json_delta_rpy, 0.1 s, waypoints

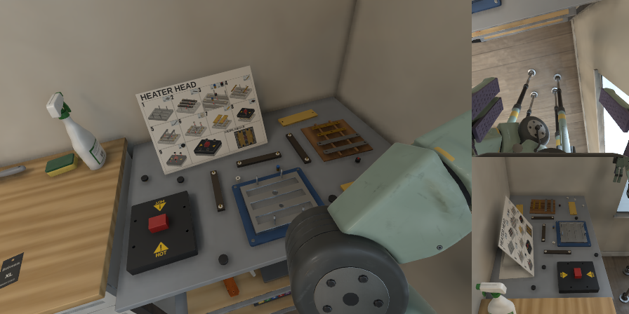R 487 -73 1145, 0 0 -100, 0 -100 0, 120. Base. Camera 317 306 1459, 72 5 -69, -3 -99 -11

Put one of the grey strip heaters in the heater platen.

{"arm": {"position": {"x": 0.9, "y": 0.4, "z": -0.5}, "rotation": {"roll": 0.0, "pitch": 0.1, "yaw": 0.0}}, "base": {"forward": 54.4, "left": 13.3, "turn_left": 3.2}}
